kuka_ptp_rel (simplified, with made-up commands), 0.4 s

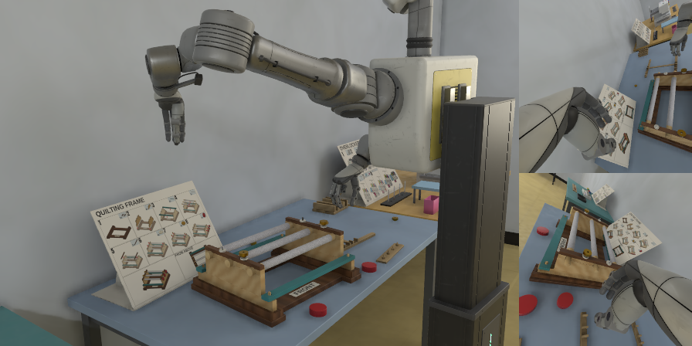R joints 30 75 -70 128 49 -31 9, 454 -251 206, -1 0 -100, 50 87 0, 34, tips 15 26 134, 26 76 136, 7 76 135, -11 43 71. L joints 75 106 -72 121 113 -47 -12, 534 428 530, 0 0 -100, -76 64 0, 28, tips 15 -28 134, 25 -73 135, 7 -73 135, -11 -73 131. Torso joints 932. Base. Camera -598 1245 739, 69 -69 -22, -71 -70 -3

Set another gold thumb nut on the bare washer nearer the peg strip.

R: PTP_REL {A1 -11.64, A2 4.21, A3 8.48, A4 -5.96, A5 -7.47, A6 5.72, A7 11.65}
R: GRIP(34.0)
